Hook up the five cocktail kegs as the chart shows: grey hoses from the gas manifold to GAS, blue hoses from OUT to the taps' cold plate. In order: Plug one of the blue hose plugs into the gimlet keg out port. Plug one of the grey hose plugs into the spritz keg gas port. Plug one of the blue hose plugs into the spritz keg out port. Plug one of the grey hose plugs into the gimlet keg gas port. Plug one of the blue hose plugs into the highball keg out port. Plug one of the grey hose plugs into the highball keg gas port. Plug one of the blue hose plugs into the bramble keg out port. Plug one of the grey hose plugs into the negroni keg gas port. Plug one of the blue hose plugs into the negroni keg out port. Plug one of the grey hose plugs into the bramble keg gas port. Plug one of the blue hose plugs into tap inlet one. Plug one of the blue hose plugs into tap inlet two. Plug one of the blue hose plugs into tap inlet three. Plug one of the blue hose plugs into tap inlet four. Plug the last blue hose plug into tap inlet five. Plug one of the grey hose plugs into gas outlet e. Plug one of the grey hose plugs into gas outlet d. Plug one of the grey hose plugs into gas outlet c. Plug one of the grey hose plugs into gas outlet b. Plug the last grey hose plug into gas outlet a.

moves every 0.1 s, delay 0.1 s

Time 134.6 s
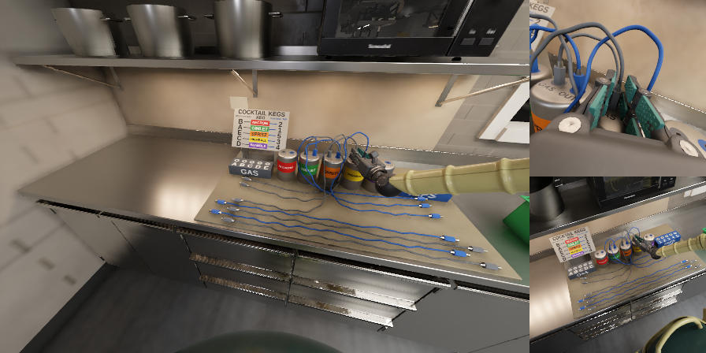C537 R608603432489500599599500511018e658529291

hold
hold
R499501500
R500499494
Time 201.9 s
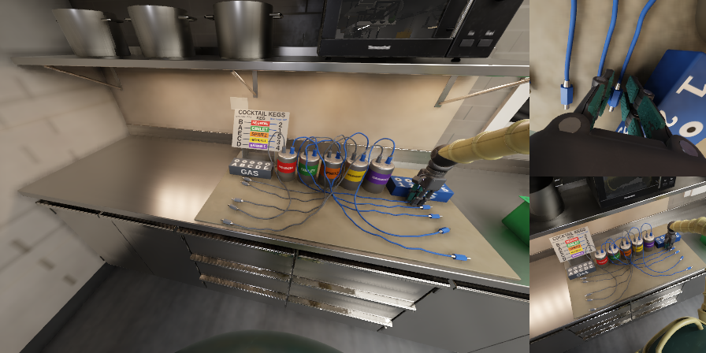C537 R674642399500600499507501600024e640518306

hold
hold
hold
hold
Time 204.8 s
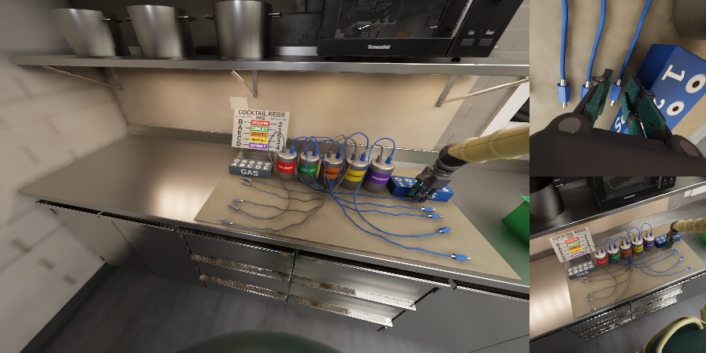C537 R674639400501599515511485598026e642513299

R501510501
R500505499
hold
R498500501
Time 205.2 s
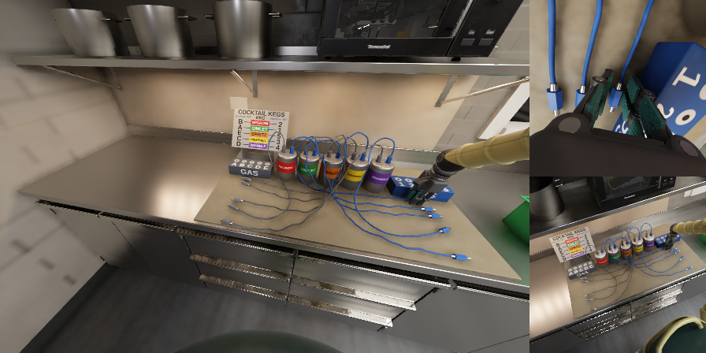C537 R675643400501599515511485598026e643515300

hold
R499499500500500500474
hold
hold
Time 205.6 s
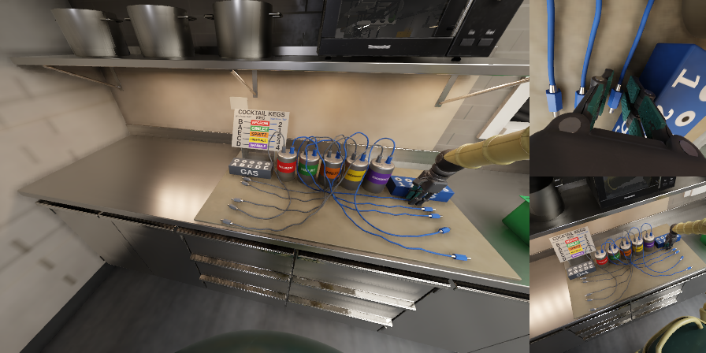C537 R674643400501599515511485598021e643515300

hold
hold
hold
R499488500503502501500
R499477500507505502500e506487480
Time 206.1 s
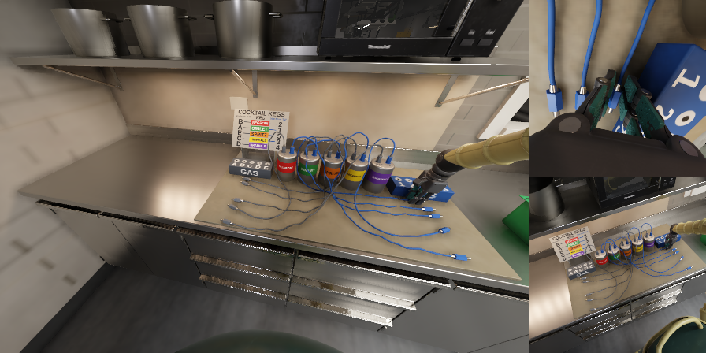C537 R674643400501599516511484598018e643514298

R498469499511508503500e509483472
R497469500513510504500e510483468
R496473500514510505500
R496478500514510506500
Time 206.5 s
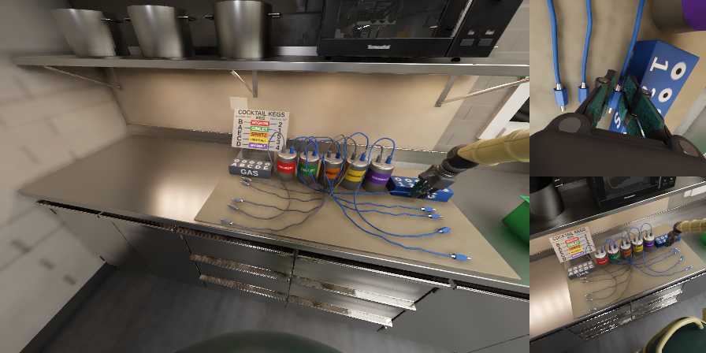C537 R674631401499595532524469592018e647507286

R497482499515510506500
R496484499515510506500
R496485498516510506500
R496487498516510506500
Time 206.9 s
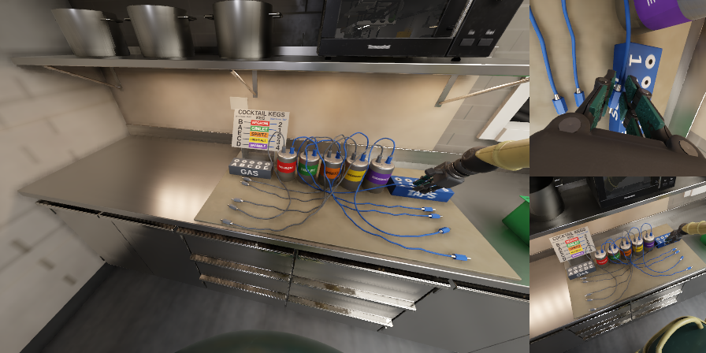C537 R672623400497585552541453578018e653504273

R496489498516509506500
R495489500516508506500
R495490499516508506500
R495491499516508506500
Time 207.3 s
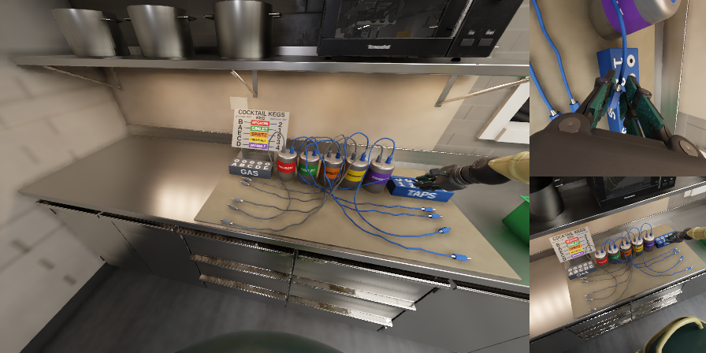C537 R671619400498570571555442559018e660508261

R495491499517507507500
R496491499517506507500
R496492498517505507500
R495493498518505507500
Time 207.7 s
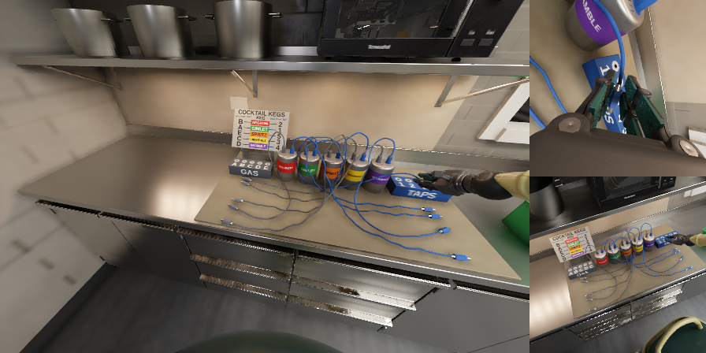C537 R669615399500552586566436538018e672521248

R495493497518504508500e531560465
R495492497518503508500e529567465
R494492497517502509500
R494494497516501511500
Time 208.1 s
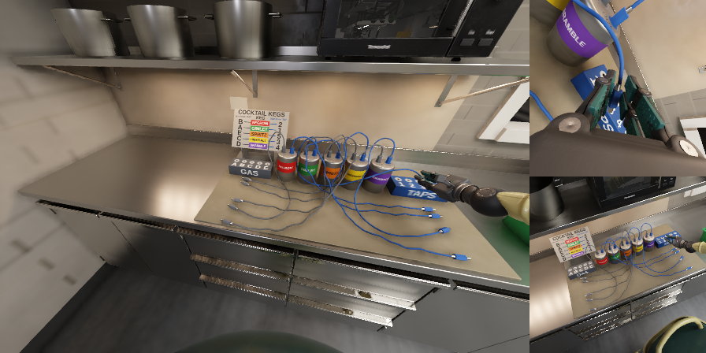C537 R667613398501529596576437518018e684547234

R494494496515500512500
R495494496514500513500e509566478
R495494497512499515500e504541488
R493495499509497517500
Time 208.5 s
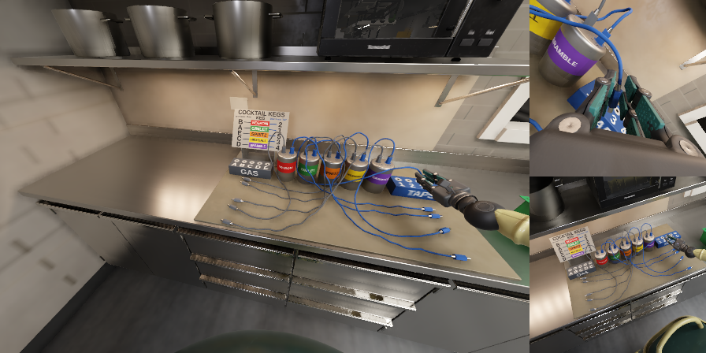C537 R665611397498509600587451506018e687573226

R492496503506496518500
R493498507504497518500
R495499515501497518500
R497502524499497518500
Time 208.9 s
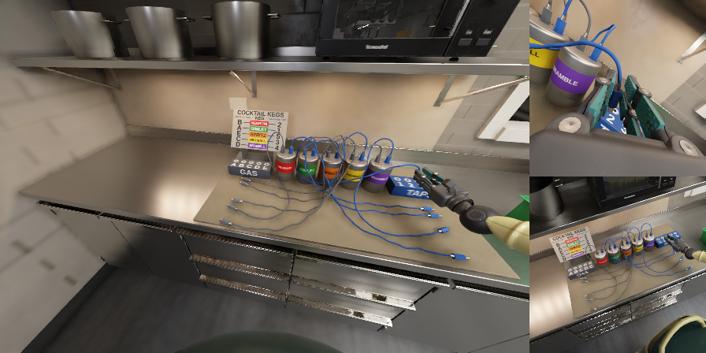C537 R662610399493499600597475507018e686572231

R501506533499498516500
R503510537499499513500
R504513534498499509500
R505513527499500506500
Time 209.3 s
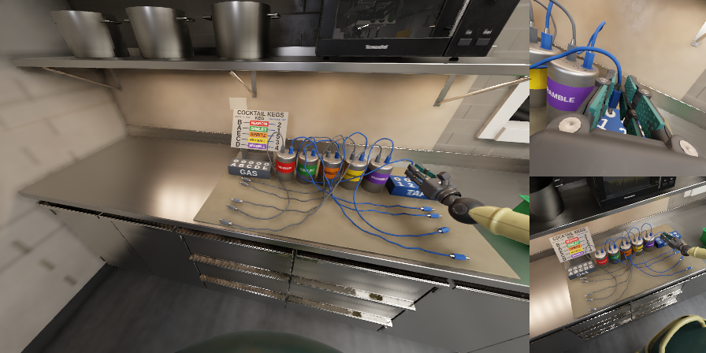C537 R663613413489499599599496511018e684563249

R506511518
R506510512
R504506506
hold
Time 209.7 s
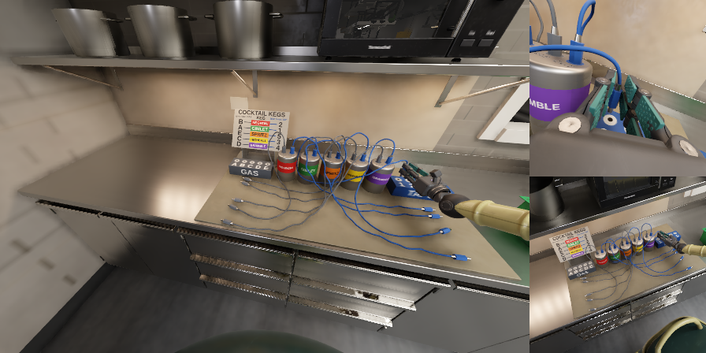C537 R666617421489499599599500511018e683562258

hold
hold
hold
R500500499
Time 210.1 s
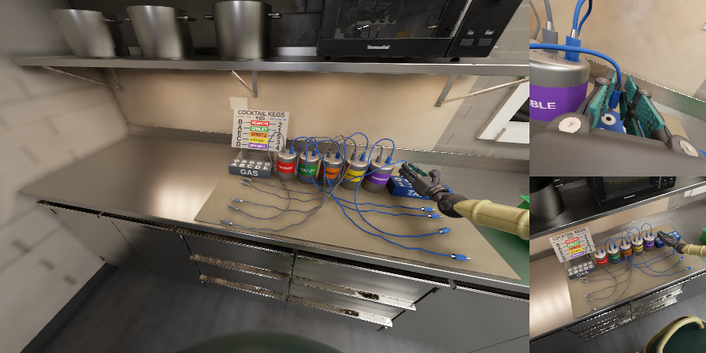C537 R666617421490499599599500510018e683562258

hold
R501503500
R501508503
R500510503e499505506
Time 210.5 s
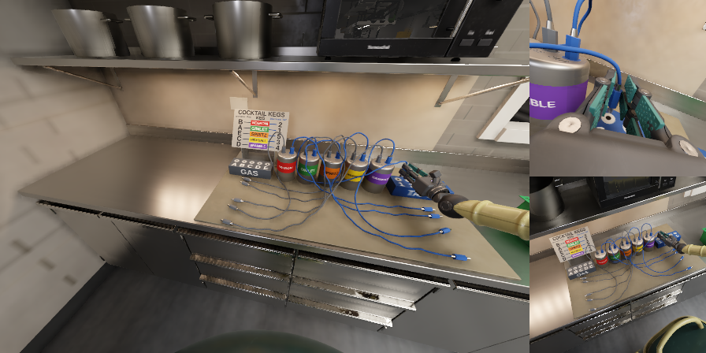C537 R666618421490499599599500510018e683562259

R500508502e500506503
R501505500e501506499
R500505499
R499506500
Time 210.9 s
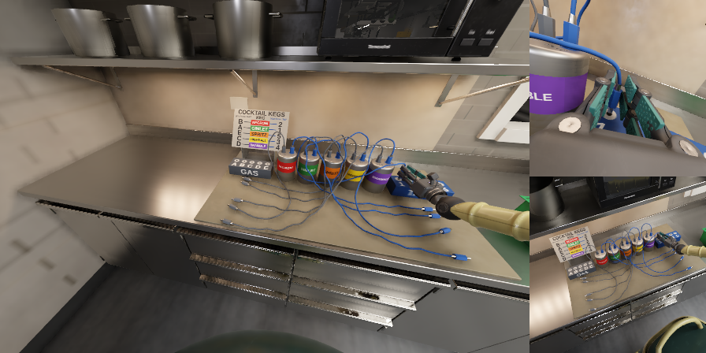C537 R667622422490499599599500510018e683564259

R498506502
R499506501
hold
hold
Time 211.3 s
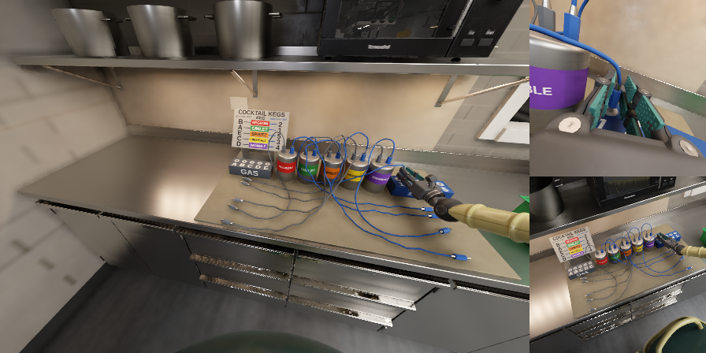C537 R667624422490498599599500510018e683565261

hold
R500507500
R500511500
R500514500e500506503
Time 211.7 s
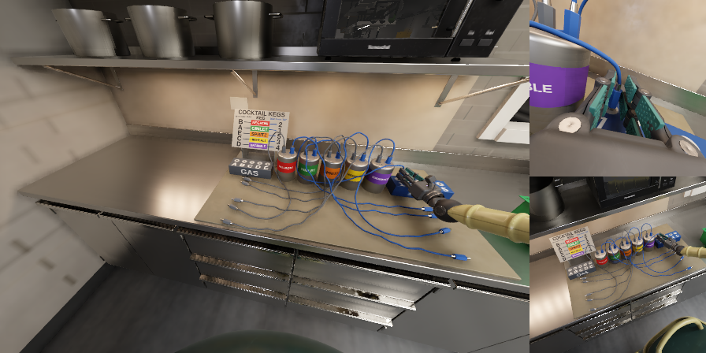C537 R667625422490498599599499510018e683565262

R500516500498500501500e501509501
R500516500
hold
hold
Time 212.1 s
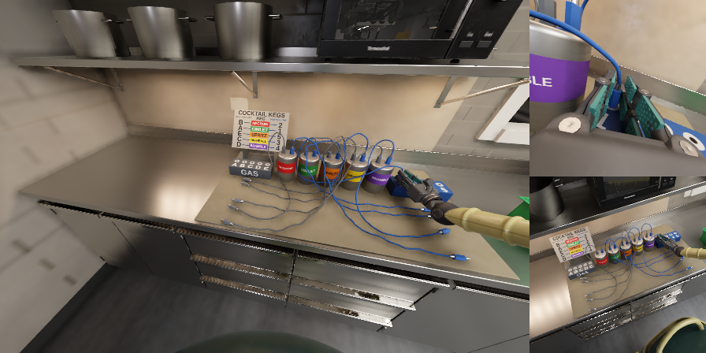C537 R667627422490497599599499510018e683568262

hold
hold
hold
hold
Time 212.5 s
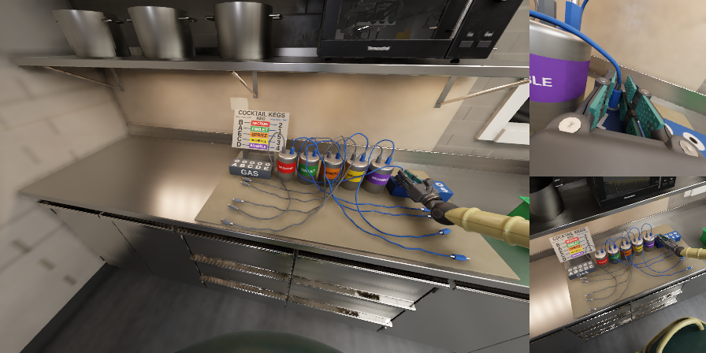C537 R667627422490497599599499510018e683568262

hold
hold
hold
hold
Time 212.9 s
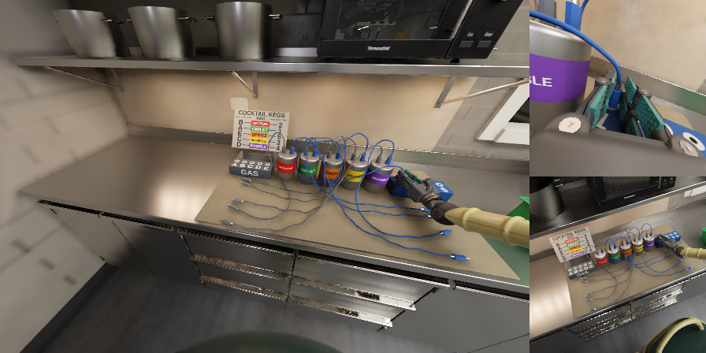C537 R667627422490497599599499510018e683568262

hold
R500506500
R500501501
R500499500
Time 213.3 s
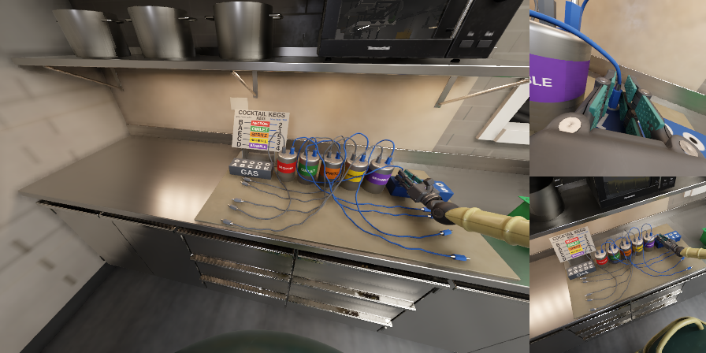C537 R667627422489498599599499511018e683567261

R500498500e502505493
R500497499e501502496
hold
hold
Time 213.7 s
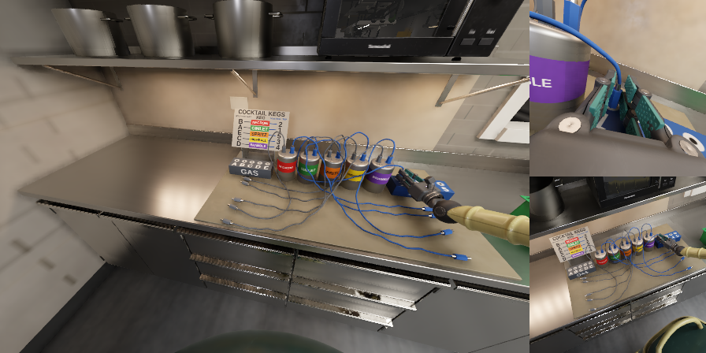C537 R666626421489500599599500511018e683567259

hold
R500498499500501500511
hold
R500498499500500501500
R499499500
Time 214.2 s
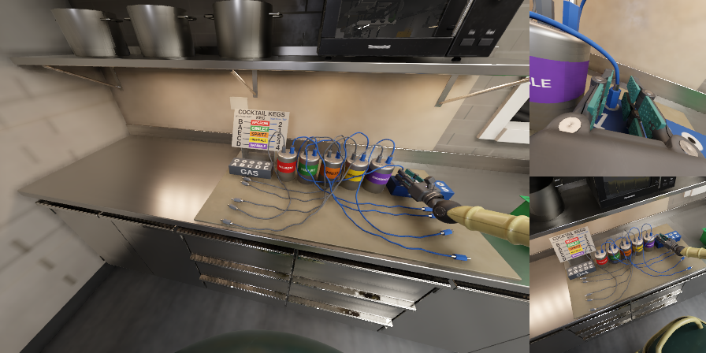C537 R667626422490500599599500510029e683567260

R498499499
R499499489500500499500
R500498476499500498500
R502496462496499496500
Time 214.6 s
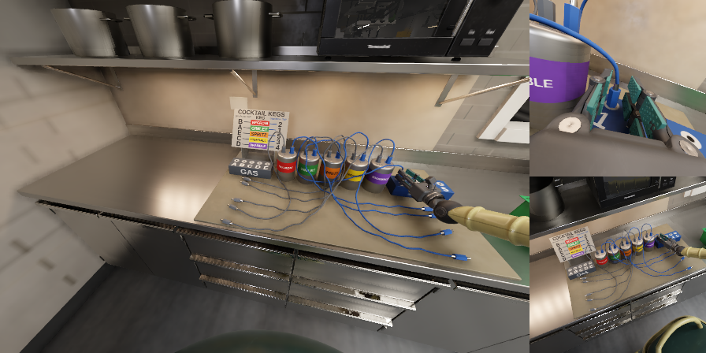C537 R667626418490500599599500510029e685568253

R502495456493498493500
R501495460490497489500
R500495469488496488500
R499496482491497491500
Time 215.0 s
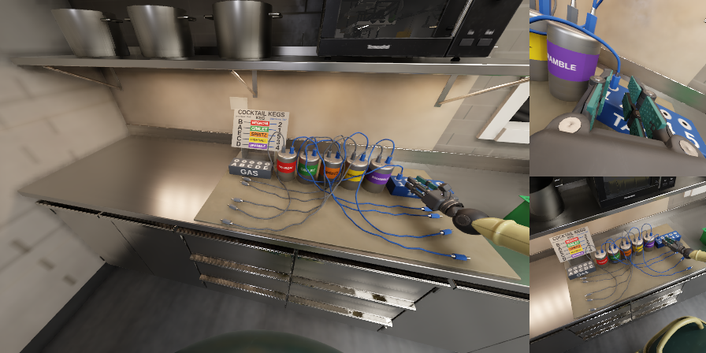C537 R668625402488513598598489513029e688575231

R497497491495498494500
R497498494496498496500
R496498494497498497500
R495497495497499497500
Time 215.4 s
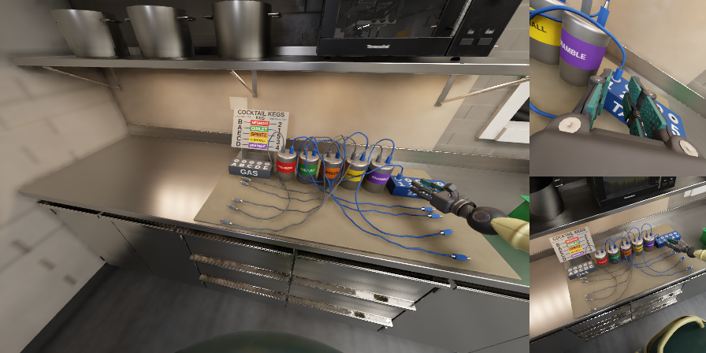C537 R668624397486522597597482518029e687576227

R495498496497499496500
R496497495496499496500e499487499
R498498493496499496500e499488496
R496498492495498495500e498478499
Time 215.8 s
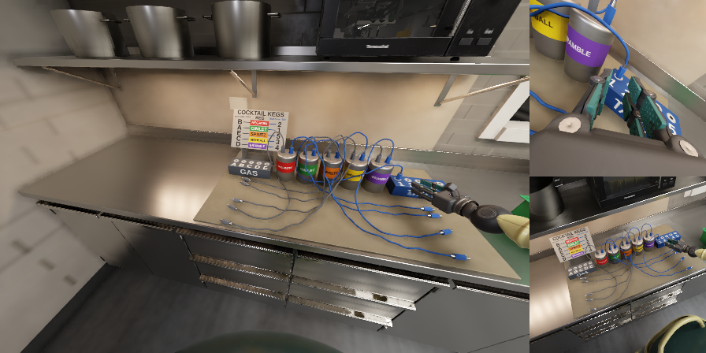C537 R666624395486527595596478520029e687569226

R497498491494498493500e495462504
R498498490492498492500e493455505
R499498487491497491500e489448506
R497496484489496489500e484437510
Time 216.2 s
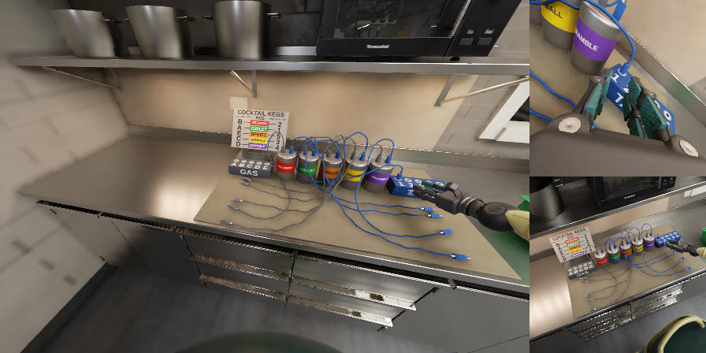C537 R666623391487537592592471525029e684552228

R497497480486496485500e476423516
R497495482486496485507
R495499482486496486500
R495497483487496486500
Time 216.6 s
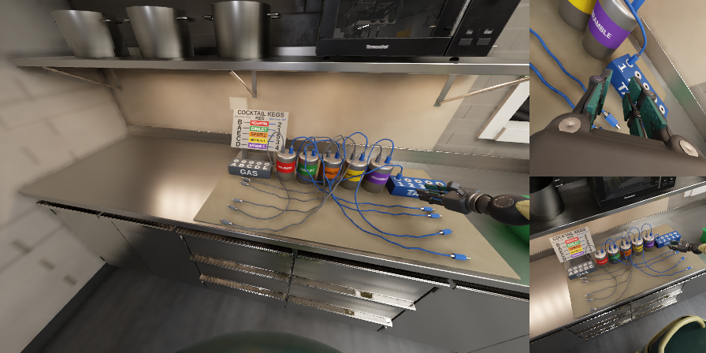C537 R665621383490555583583459537037e672521235

R496498484487497486500
R496497484486497486500
R497498483486497487500
R499500481487497487500
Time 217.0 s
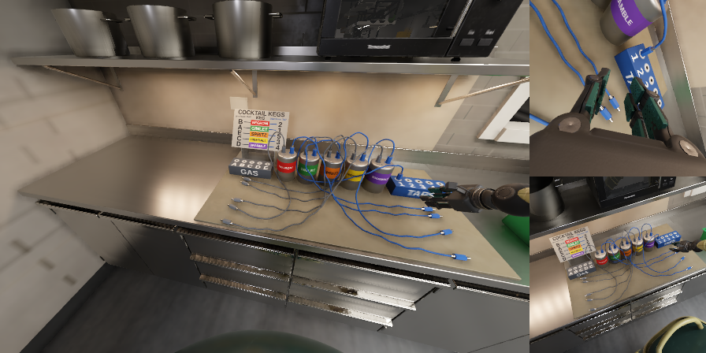C537 R666619376500570571572450549036e656497247

R499500480487498487500
R497499479486498487500
R495499477485498487500
R495499475484498488500
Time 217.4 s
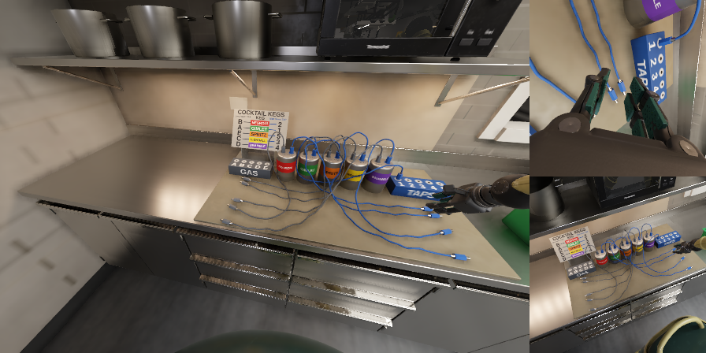C537 R665619367512581557560448561036e633480260

R497501472483499490500
R499504469483498492500e461484522
R499506468483496495500
R499506468483494499500
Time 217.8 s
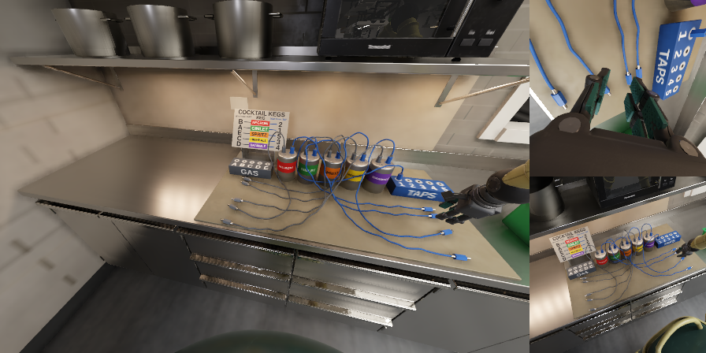C537 R665620354523590538551456574036e617472268

R499508470483491503500
R499510474485489505500
R500511478486488506500
R499512481488487507500e538519477
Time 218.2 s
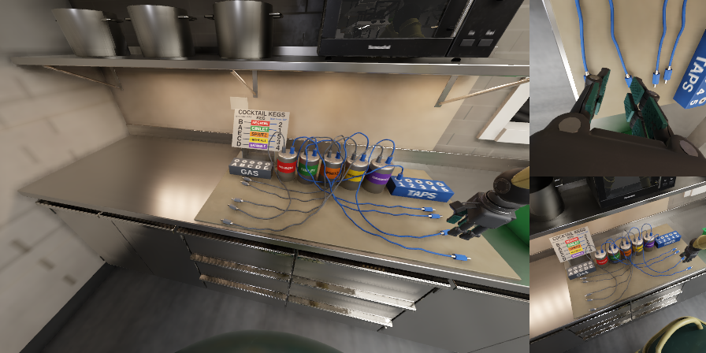C537 R665623342516597519541476588036e627476260

R498513484489487507500e537521480
R500513485491488506500e532521485
R500514488492489505500
R500515491494491505500
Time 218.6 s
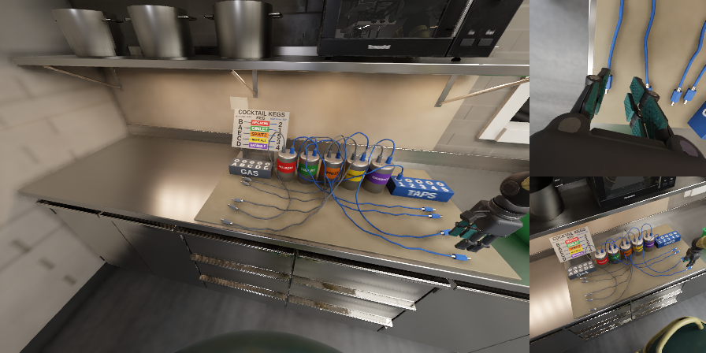C537 R665629335505600506525493596036e640484254

R499514494496494504500
R499513496497495502500
R499509499
hold
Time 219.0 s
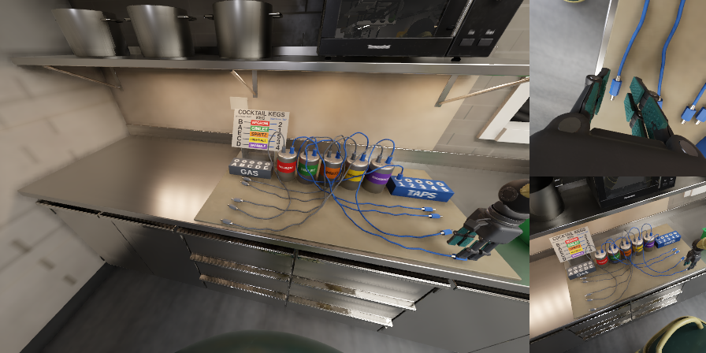C537 R665635333500600500516500599036e645488255

R499500500500500500500
R499499500
R499499500500500500493
R499504500
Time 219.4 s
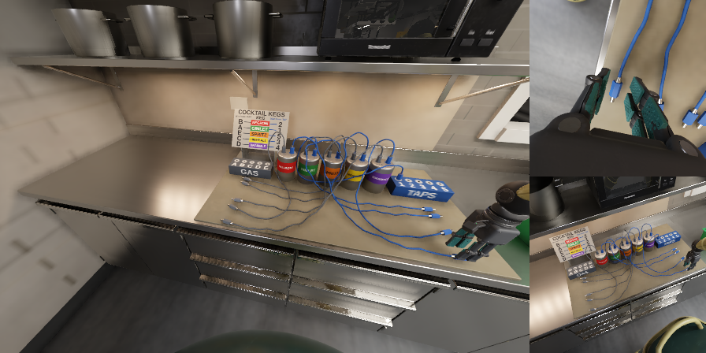C537 R665636333500600500516500599036e645489255

R499511500500499500500e506507504
R499515500
R500515500
R499512500
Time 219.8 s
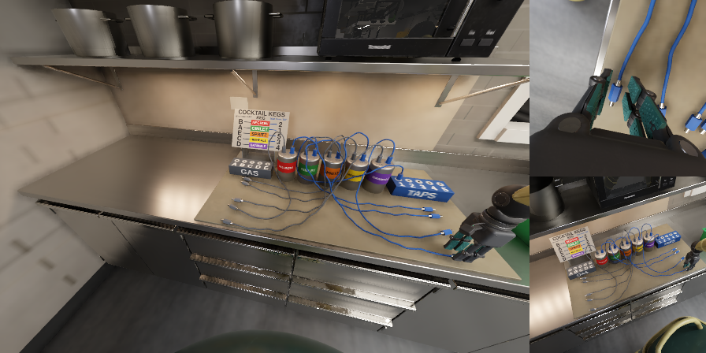C537 R665641333500600500515500599029e647491258

R499508500
R499503500
R499501500
R499500500500500500471
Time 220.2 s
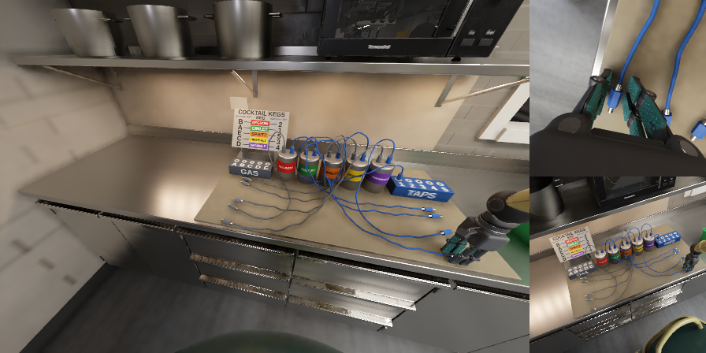C537 R665644333500600500515500599029e648492260

hold
hold
hold
hold
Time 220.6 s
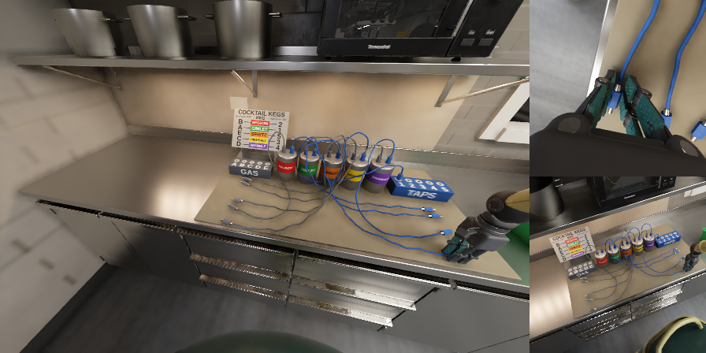C537 R665644333500600500515500599018e648492260

hold
R500487501502503499500
R500475503504507497500e486483488
R499468506507510496500e479477489
R499469509509513495500e473474495
